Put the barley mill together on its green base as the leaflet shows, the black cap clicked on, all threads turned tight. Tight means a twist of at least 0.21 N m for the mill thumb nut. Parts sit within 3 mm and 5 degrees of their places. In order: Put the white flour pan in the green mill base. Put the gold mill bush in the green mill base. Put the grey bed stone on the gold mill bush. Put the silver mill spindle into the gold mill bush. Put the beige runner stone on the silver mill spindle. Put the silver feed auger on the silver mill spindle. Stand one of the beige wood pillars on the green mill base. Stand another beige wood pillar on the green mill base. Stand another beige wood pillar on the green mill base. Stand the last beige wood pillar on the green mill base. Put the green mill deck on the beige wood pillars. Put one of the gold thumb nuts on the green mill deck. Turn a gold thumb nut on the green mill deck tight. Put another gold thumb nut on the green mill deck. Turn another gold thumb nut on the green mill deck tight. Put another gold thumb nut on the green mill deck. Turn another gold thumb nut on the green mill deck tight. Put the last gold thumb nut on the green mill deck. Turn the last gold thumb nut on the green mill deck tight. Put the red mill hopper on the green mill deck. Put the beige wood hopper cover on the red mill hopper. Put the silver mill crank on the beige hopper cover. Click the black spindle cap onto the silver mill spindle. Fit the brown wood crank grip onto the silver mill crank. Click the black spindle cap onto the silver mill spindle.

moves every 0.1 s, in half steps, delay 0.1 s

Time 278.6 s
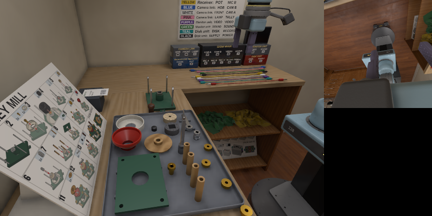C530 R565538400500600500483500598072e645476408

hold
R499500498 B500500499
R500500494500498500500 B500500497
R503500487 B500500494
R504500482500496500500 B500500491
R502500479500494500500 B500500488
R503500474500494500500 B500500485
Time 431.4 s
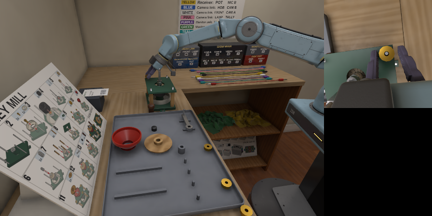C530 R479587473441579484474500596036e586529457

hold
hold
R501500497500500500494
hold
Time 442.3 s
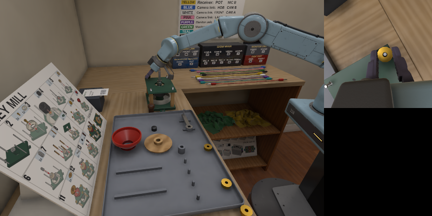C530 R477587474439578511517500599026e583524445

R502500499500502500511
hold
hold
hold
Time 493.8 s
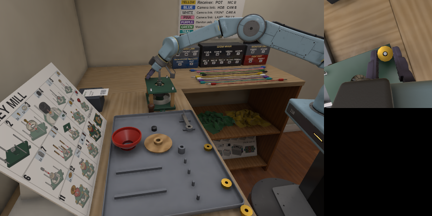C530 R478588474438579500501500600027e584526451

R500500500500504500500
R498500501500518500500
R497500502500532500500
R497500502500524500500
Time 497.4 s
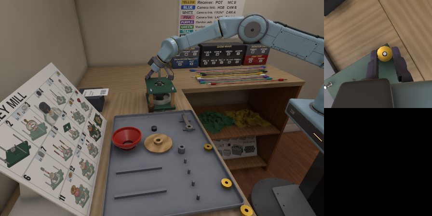C530 R477588474439579511518500598025e583525445

hold
R501502502
R504502498500484500500
R505502493500456500500
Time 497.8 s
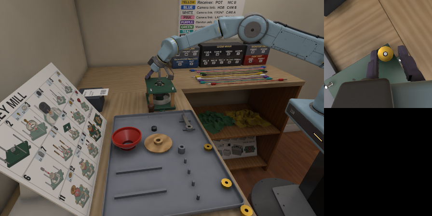C530 R477588473439579510517500599036e583525445

R508500498500436500500
R508500502500430500500
R507498505500438500484
R506500503498466501500
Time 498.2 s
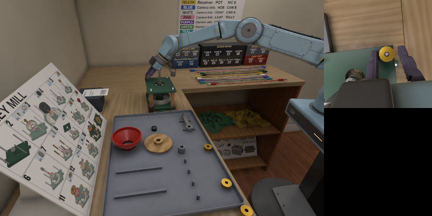C530 R478588473441579483472500596036e585530457

hold
hold
hold
hold
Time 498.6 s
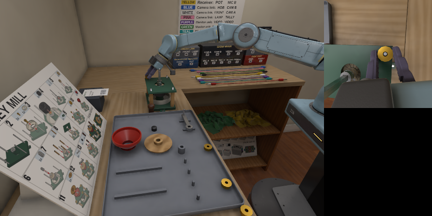C530 R479588473442578477463500593027e585536460

R499500498499510498490
R495500498499538498500e499456469
R493502499500562500500
R494500501500558500500
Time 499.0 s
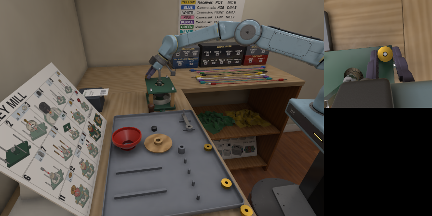C530 R478588473439579488481500598026e585532458

R498500501500532500500
hold
hold
R498500501500518500500
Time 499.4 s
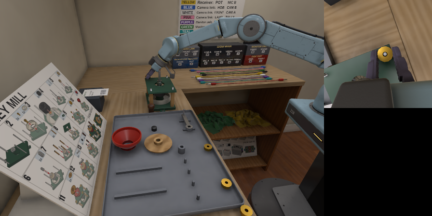C530 R477588474438578501501500600026e584525450

R498500501500534500500
R497500499500526500500
hold
hold
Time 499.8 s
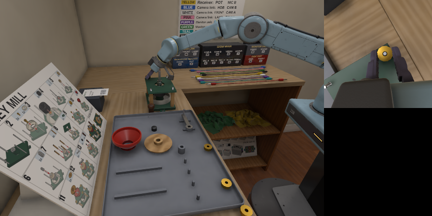C530 R477588474439579511518500598025e582525444

hold
R499500498498500501511
hold
R500500500
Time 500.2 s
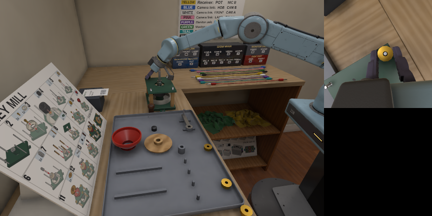C530 R477588474439578511518500598032e582525444

hold
R502500499500484500500
R505502493501456497500
R509500495499436498500
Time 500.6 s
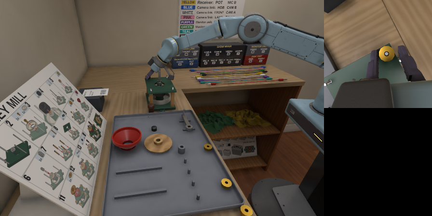C530 R477588473438579505509500600036e583525446

R509500500500430500500
R507498505499438503484
R506500506498466501500
hold
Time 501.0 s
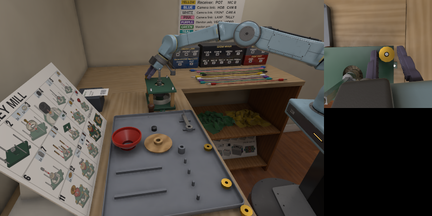C530 R479588473442578478465500594030e585534459

hold
hold
R501500497500500500500
R499500498500510500490
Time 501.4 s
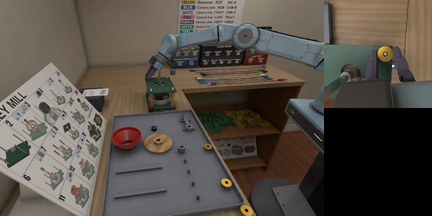C530 R479588473443579477463500593027e585536460

R495500498500538500500e499452469
R493500499500560500500
R494500501500558500500
R498500501500532500500
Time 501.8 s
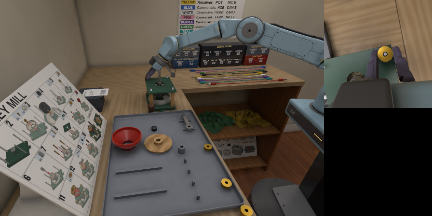C530 R478588473438578495493500600027e585528454

hold
R500498500
hold
hold
R498500501500520500500
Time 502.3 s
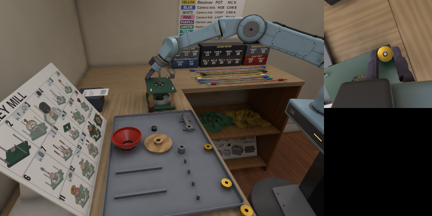C530 R478588474438578500501500600027e584526450

R497500502500534500500
R498498501500524500500
R500498500500510500500
hold
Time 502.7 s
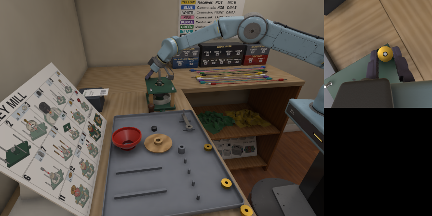C530 R477588474439579511517500598026e582525444

hold
R500498500500500500510
hold
hold
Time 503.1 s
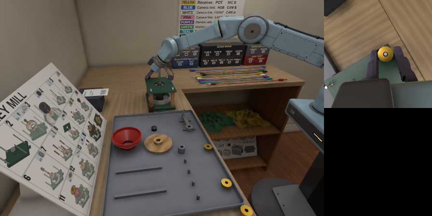C530 R477588474439578511518500598034e582525443

hold
R503502501500494500500
R505504497500470500500
R508502493499444498500
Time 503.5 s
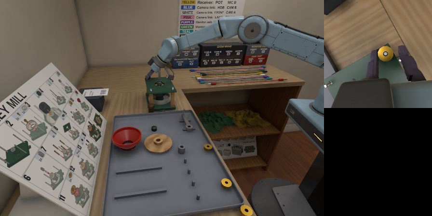C530 R477588473439579508513500599037e582525444

R507500496500432500500
R507498501500430500484
R506498503500454500500
R504500503498482501500
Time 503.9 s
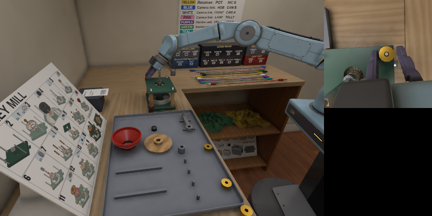C530 R479588473442579480467500594029e585532457

hold
hold
hold
R501500497500500500490
R496500497500522500500e498468476
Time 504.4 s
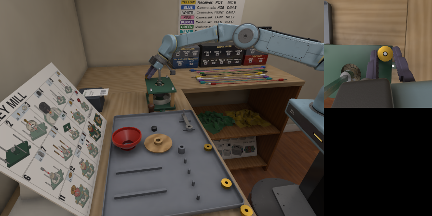C530 R479588473442578477464500593027e585535459

R493500499500552500500
R491500500500566500500
R496500500500544500500
R497500499500518500500
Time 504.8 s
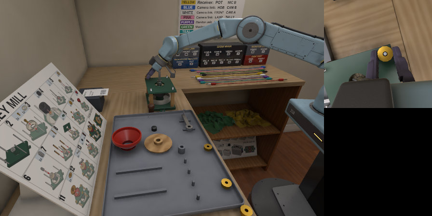C530 R478588474438578498498500600026e584527451

hold
hold
R498500501500518500500
R497500502500534500500
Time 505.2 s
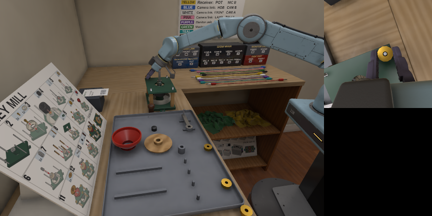C530 R478588474438579502503501600026e583525448

R498500501500526500500
hold
R500500500
hold
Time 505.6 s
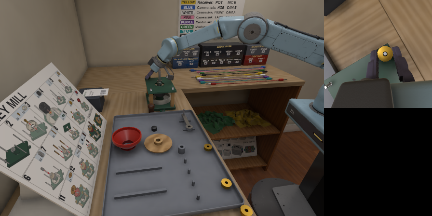C530 R477588474439579511518500598026e582525442

R500500500500500500510
hold
hold
hold
R500500500500496500500
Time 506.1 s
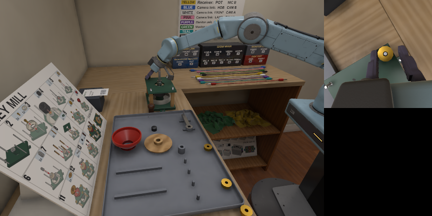C530 R477588474439579511518500598037e582525442

R504500495500470500500
R507500492500444500500
R509498500500432500500
R508500502500430500484
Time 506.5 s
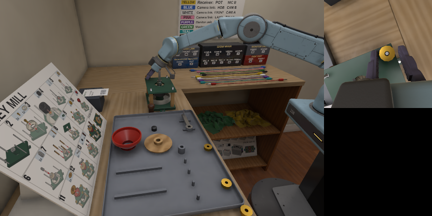C530 R478588473438579498497500600037e584526450

R505500504500452500500
R502500503498480501500
R501498497
hold
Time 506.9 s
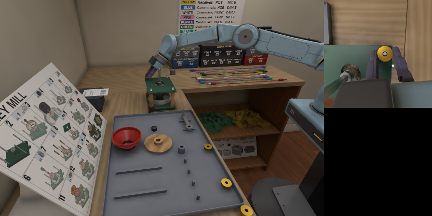C530 R479588474443579477463500593026e584536458

hold
R501498497500500500490
hold
R501498497500502500500
